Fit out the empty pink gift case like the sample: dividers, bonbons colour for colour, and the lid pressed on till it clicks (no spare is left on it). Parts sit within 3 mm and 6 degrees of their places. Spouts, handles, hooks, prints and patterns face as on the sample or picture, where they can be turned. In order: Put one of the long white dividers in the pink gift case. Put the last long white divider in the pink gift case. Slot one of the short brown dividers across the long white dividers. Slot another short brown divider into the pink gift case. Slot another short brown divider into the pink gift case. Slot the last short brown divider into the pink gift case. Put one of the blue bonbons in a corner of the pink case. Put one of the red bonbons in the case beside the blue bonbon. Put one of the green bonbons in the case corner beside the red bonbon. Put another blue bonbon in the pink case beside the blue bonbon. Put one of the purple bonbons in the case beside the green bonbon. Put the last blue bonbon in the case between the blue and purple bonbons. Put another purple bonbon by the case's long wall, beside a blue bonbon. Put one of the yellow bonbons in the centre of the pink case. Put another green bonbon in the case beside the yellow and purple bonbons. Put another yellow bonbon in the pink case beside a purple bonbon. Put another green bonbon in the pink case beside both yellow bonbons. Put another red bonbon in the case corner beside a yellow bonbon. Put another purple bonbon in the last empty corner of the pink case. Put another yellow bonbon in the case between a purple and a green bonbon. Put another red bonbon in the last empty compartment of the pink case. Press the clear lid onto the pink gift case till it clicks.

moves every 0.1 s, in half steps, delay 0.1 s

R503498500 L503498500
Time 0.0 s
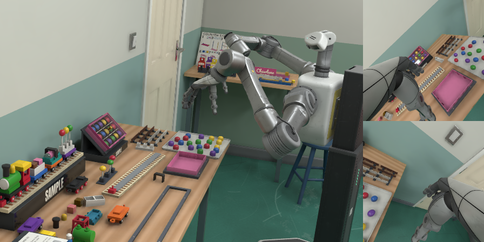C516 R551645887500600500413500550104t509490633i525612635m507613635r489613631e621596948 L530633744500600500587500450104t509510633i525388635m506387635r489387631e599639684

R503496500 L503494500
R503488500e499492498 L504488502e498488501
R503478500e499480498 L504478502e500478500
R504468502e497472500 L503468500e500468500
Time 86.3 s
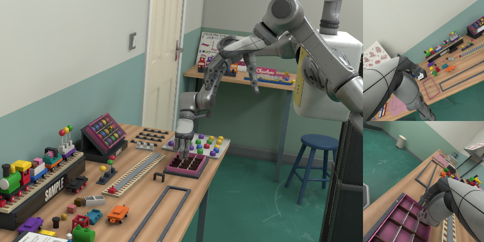C516 R518683749499600491482491402013t516535634i526565635m507565635r489544571e561585838 L541575589501600500599500488104t509510633i525388635m506387635r489387631e627582559

R503494500
hold
hold
hold
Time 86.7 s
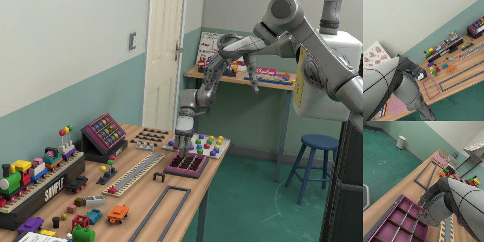C516 R518681749499600491482491402013t516535634i526565635m507565635r489544571e561585839 L540575589501600500599499488104t509510633i525388635m506387635r489387631e627582559

hold
R504500499
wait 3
Rt500498501i500504501m500499499
Rt498487503i499518504m499489490
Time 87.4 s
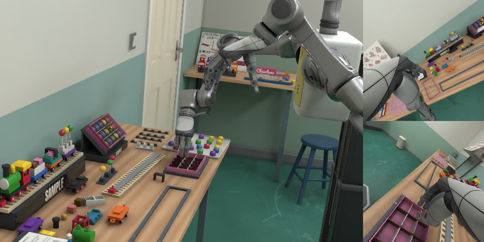C516 R518682748499600491482491402014t516535634i526565635m507565635r489544571e561585838 L540575589501600500599500488104t509510633i525388635m506387635r489387631e627582559

Rt495471503i496532503m499481470
Rt494463499i493538498m500486457
Rt495468496i494529495m501494460
Ri494516496m501500479
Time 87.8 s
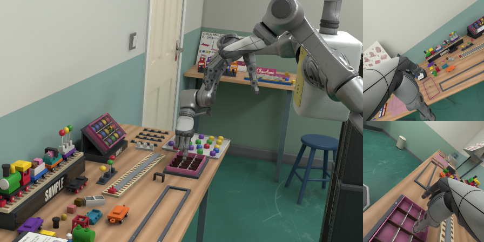C516 R518682748499600491482491402062t510498635i520607636m506546590r489544571e561585838 L540575589501600500599499488104t509510633i525388635m506387635r489387631e627582559

Rm501499492
Rm500501496
Rm500501497
R508498509500504500500t501505500i500492501
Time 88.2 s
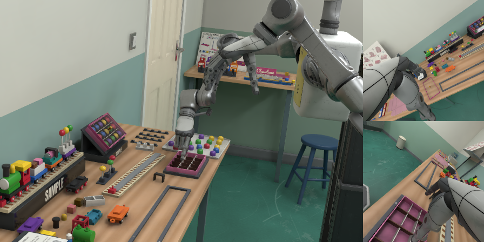C516 R518682748499600491482491402074t509490633i516613634m507547580r489544571e561585838 L540575589501600500599499488104t509510633i525388635m506387635r489387631e627582559

R516500525500510500500t501509501i500489501
R525504539502514499500t502511501i500488501
R530504548502518499500t502510500i500490500
R533504551500518500500t502510500i500489500
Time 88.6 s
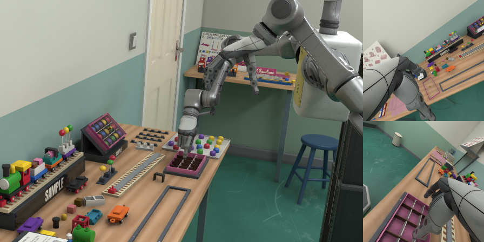C516 R522682756499600492472493404054t511502634i516598636m507547580r489544571e570588846 L540575589501600500599499488104t509510633i525388635m506387635r489387631e627582559

R533504551500518500500t502510500i500489500
R533506551502520499500t502510500i500489500
R533506551502520499500t502511500i500489500
R531506552503518500500t502510500i500489500
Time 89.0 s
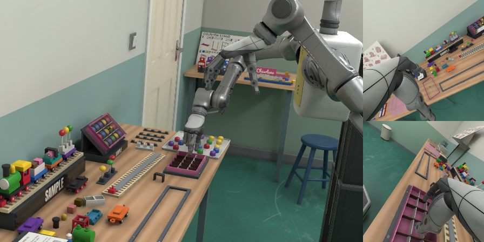C516 R529683767499600493459494409035t513515634i516584635m507547580r489544571e585593855 L540575589501600500599500488104t509510633i525388635m506387635r489387631e627582559

R531504552503518500500t502509500i500495500
R533504551502520499500t501507500i500495500
R531506549502520499500t499497500i500498500
R533506551502518499500t499501500i500492499m500500499r500500499
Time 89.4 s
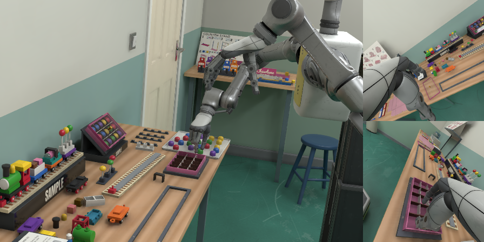C516 R535685778499600495446495416023t514523634i517577636m507547580r489544571e600595861 L540575589501600500599500488104t509510633i525388635m506387635r489387631e627582559

R533504551502518499500t500499500i500499500m500500501r500499500
R531504549502520499500t501505500i500499500m500500501
R531506549503520500500t500502500i500499500m500500501r500500501
R531506549503518500500t500508499i500492499m500500498r500500499
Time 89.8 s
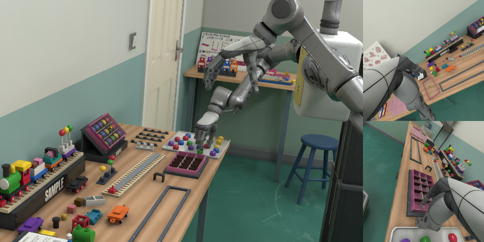C516 R542686790499600497434497425020t514524634i517574635m507547580r489543571e613595864 L540575589501600500599499488104t509510633i525388635m506387635r489387631e627582559

R533504551502518499500t500501500i499500500m500501500r500500501
R531504552502518499500t500502500i499500500m500500501
R531506552503520500500i500504500m500500501r500500501
R531506549503520500500i500502500
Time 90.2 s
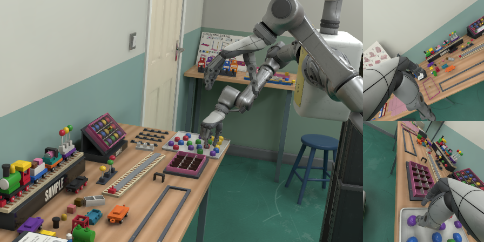C516 R548687801500600498424499435017t515527634i516573635m507547580r489543572e626593866 L540575589501600500599499488104t509510633i525388635m506387635r489387631e627581559

R531506549502518499500
R529504546502516499500
R525504539502516499500
R519502529501512502500
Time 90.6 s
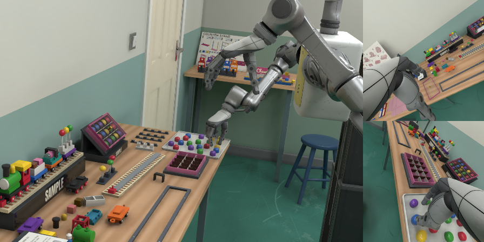C516 R554688811501600499416500446017t515527634i517574635m507547580r489543572e635591867 L540575589501600500599499488104t509510633i525388635m506387635r489387631e627581559

R509500513501504502500
R503500503
hold
hold
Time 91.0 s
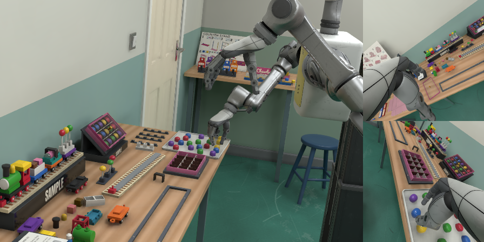C516 R555688813500600500415500447017t515527634i517574635m507547580r489543572e637591867 L540575589501600500599499488104t509510633i525388635m506387635r489387631e627581559

hold
R500512500
R500524500
R500526500
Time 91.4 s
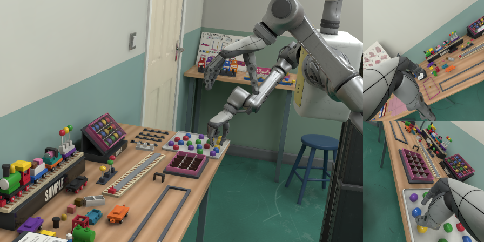C516 R555691813500600500415500447017t515527634i517574635m507547580r489543572e637594867 L541575589500600500599500488104t509510633i525388635m506387635r489387631e627581559

R500524500
R502514499
hold
hold
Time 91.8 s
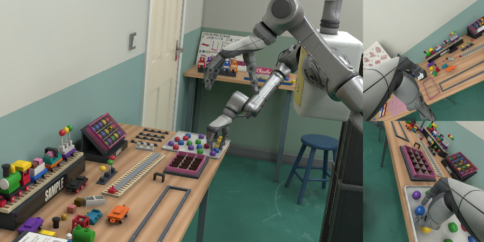C516 R555695813500600500415500447017t515527634i517574635m507547580r489543572e637597866 L540575589501600500599499488104t509510633i525388635m506387635r489387631e627581559

Rt500501500i500499500
Rt501505500i500496500
hold
Rt501504500i500496500
Rt501503500i500496500
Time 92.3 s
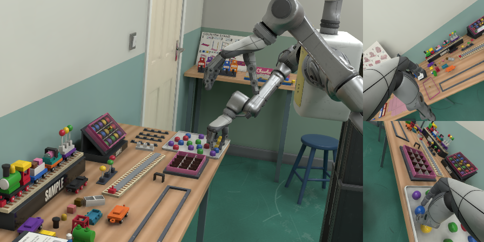C516 R554694812500600500415500447010t515532634i517570635m507547580r489543572e637597866 L540575589501600500599499488104t509510633i525388635m506387635r489387631e627581559

Rt501503500i500496500
Rt499500500i500499500
Rt500504499i500496499m500500499r500500498
R503496500t501506498i501494498m500500496r500500497
R501482502t501508498i501492498r500500497
R500464500t500507498i501493498m500500497r500500497
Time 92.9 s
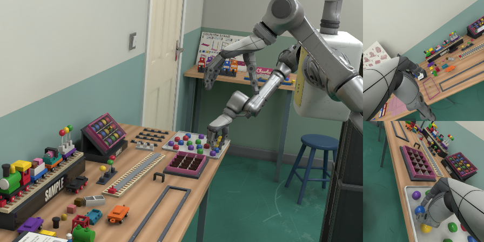C516 R555693813500600500415500447008t516533634i517568635m507547577r489543569e637595866 L540575589501600500599499488104t509510633i525388635m506387635r489387631e627581559

R494448490t500507499m500500497r500500497
R484442475t500507499m500500497r500500497
R464460449t500507499m500500497r500500497
R449484428t500507498m500500497r500501497
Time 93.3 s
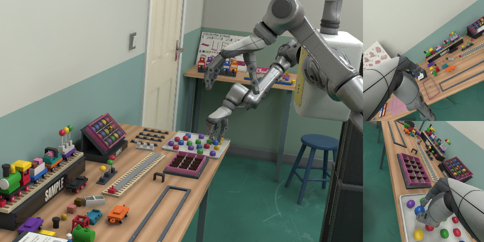C516 R550683807500600500415500447008t516533634i517567635m507547574r489543565e633592867 L541575589500600500599500488104t509510633i525388635m506387635r489387631e627581559

R440496417
R437498414t500507498m500500497r500501498e425568474
R439496416
R440496414t500506498m500501498r500501499
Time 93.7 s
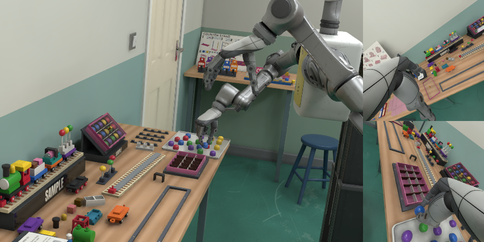C516 R537682788500600500415500447008t516533634i517568635m507547570r489545562e617606861 L540575589501600500599499488104t509510633i525388635m506387635r489387631e627581559

R440498414
R440498414
R439498416
R439498416
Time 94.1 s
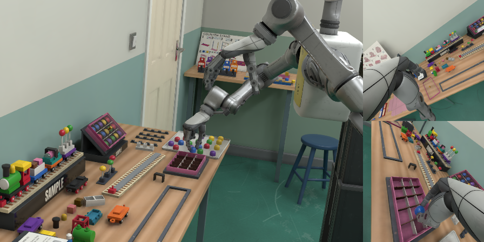C516 R523682769501600500415500447008t516533634i517567635m507548569r489545562e600619850 L540575589501600500599500488104t509510633i525388635m506387635r489387631e627582559

R439498416e419534435
R441498419e423528434
R449508428e438528437
R459522443
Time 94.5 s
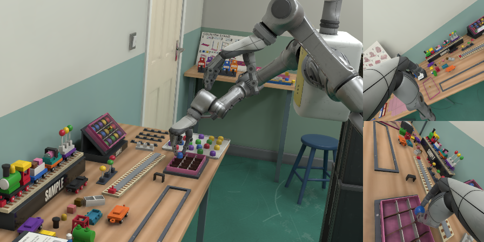C516 R510684750501600500415501447008t516533634i517567635m507548569r489545562e584626835 L540575588501600500599499488104t509510633i525388635m506387635r489387631e627582559

R477532470
R495534491
R503520500
R504506502
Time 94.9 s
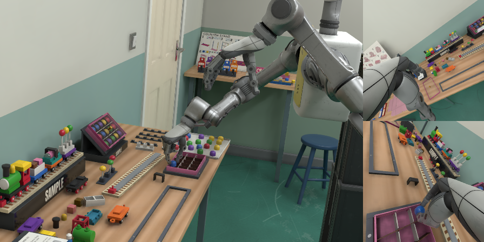C516 R507690746500600500415500447008t516533634i517567635m507548569r489545562e582630829 L540575589501600500599500488104t509510633i525388635m506387635r489387631e627582559

hold
hold
hold
Rt500507499
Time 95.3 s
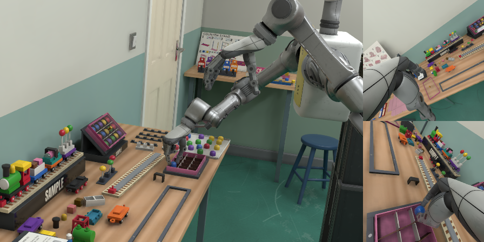C516 R507690746500600500415500447008t516533634i517567635m507548569r489545562e582631829 L540575589501600500599499488104t509510633i525388635m506387635r489387631e627582559

R501498504
Rt500507499
Rt500507498
hold
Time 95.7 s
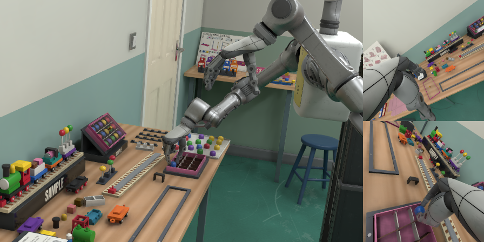C516 R507690746500600500415500447008t516533634i517567635m507548569r489545562e582630829 L540575589501600500599500488104t509510633i525388635m506387635r489387631e627582559

hold
R503500500t500506498
R503502497t500505499i501495499
Rt500502500i500499500
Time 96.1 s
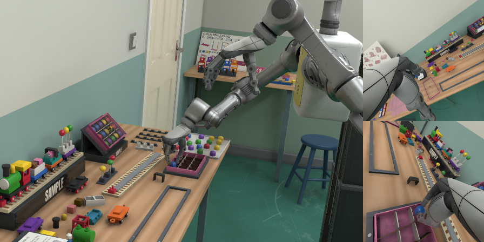C516 R507690746500600500415500447008t516533634i517568635m507548569r489545562e582631829 L540575589501600500599499488104t509510633i525388635m506387635r489387631e627582559

R501500502t500499500i500501500
R503500503
Rt500499500i500501500
Rt500499500
R501496502i500501500
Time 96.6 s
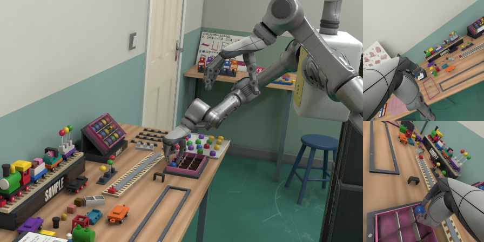C516 R507691746500600500415500447011t515532634i517569635m507548569r489545562e583631829 L540575589501600500599499488104t509510633i525388635m506387635r489387631e627582559

R501482502t499496500i500505500m500500501
R502468509t499496500m500498504r500499504
R504470533m500499507r500499506
R506478560t500498500m500500507r500499506
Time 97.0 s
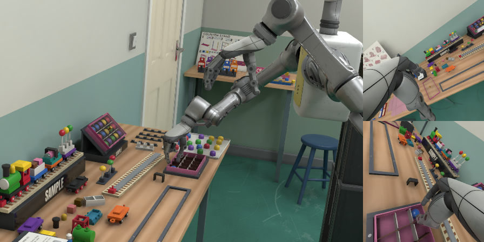C516 R507686747500600500415500447016t515528634i517574635m507547572r489545564e583628832 L540575588501600500599499488104t509510633i525388635m506387635r489387631e627582559

R506490584m500500506r500499505
R506502597i499500500
R506506600r500500502e534454555
R507506601m499500501r500500501
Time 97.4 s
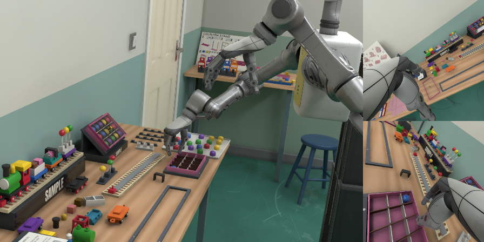C516 R508685766500600500415500447017t515527634i516575635m507547579r489543570e590619844 L540575589500600500599500488104t509510633i525388635m506387635r489387631e627582559

R507504601
R507506601
R506506600
R506506600
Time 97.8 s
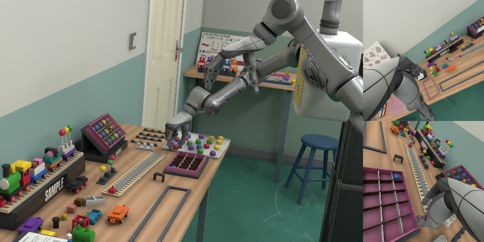C516 R509687788500600500415500447018t515527634i516575635m506547579r489543571e597609854 L540575589500600500599500488104t509510633i525388635m506387635r489387631e627582559

R506504597
R505504590
R506502569
R503500544
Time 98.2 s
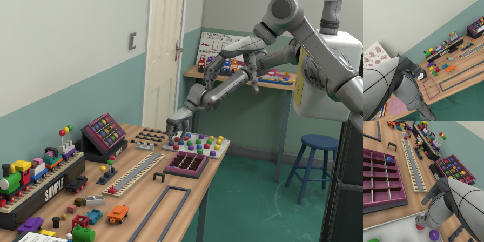C516 R509688808500600500415500447018t515527634i516575635m506547579r489543571e601600859 L540575589500600500599500488104t509510633i525388635m506387635r489387631e627582559

R503500521
hold
hold
hold
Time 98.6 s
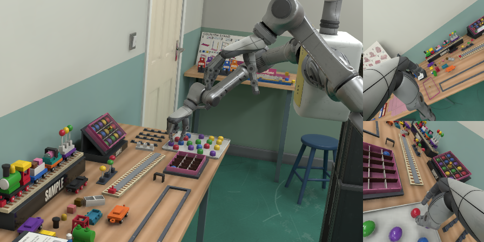C516 R509688812500600500415500447018t515527634i516575635m506547579r489543571e601599860 L540575589501600500599500488104t509510633i525388635m506387635r489387631e627582559

hold
hold
R503500497
hold
hold
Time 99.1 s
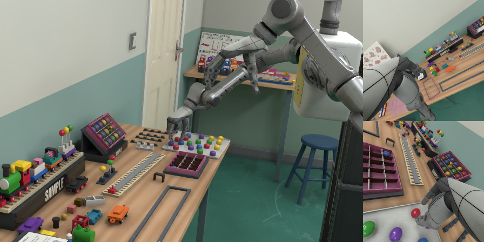C516 R509688811500600500415500447018t515527634i516575635m506547579r489543571e601599860 L540575589501600500599499488104t509510633i525388635m506387635r489387631e627582559

hold
R498512501
R498524501
R500526503
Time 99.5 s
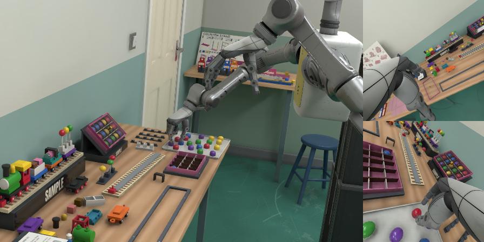C516 R509691811500600500415500447018t515527634i516575635m506547579r489543571e601601859 L540575589501600500599500488104t509510633i525388635m506387635r489387631e627582559

R501522502
R503514500
hold
hold
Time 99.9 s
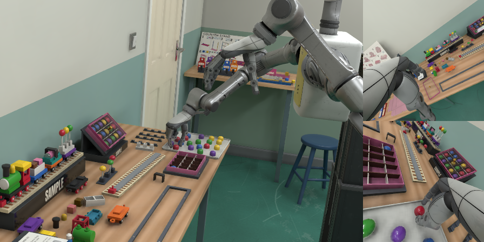C516 R509694812500600500415500447018t515527634i516575635m506547579r489543571e600603858 L540575589501600500599500488104t509510633i525388635m506387635r489387631e627582559

Rt500502500i500498500
Rt501505500i500495500
Ri500495500
Rt501505500i500494500
Rt500504500i500494500
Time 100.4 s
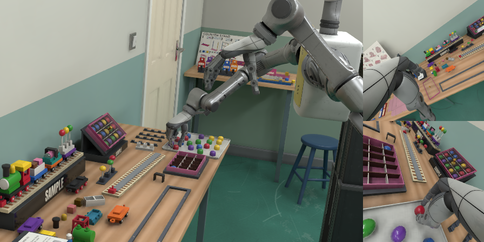C516 R509694812500600500415500447011t515531634i516570636m506547579r489543571e600603858 L540575589501600500599499488104t509510633i525388635m506387635r489387631e627582559

Rt500499500i500498500
Rt500504499i501495499r500500499
Rt500507498i501493498m500500497r500500497
R501496502t501508498
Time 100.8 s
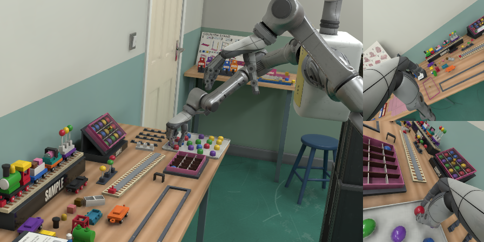C516 R509694812500600500415500447009t515532634i517568636m506547579r489543570e600603858 L540575589501600500599500488104t509510633i525388635m506387635r489387631e627582559

R501482502t501509498i501492498m500500496r500500497
R502464499t501508498m500500497r500500497
R502448487t501508498m500500497r500500497
R505442469t501508498m500500497r500500497
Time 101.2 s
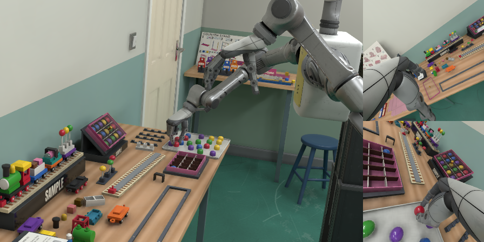C516 R509688810500600500415500447008t516533634i517567636m507547575r489543566e601599860 L540575589501600500599499488104t509510633i525388635m506387635r489387631e627582559

R508458441e493500498
R510482413t501508498m500500497r500501498
R511496399
R511500396
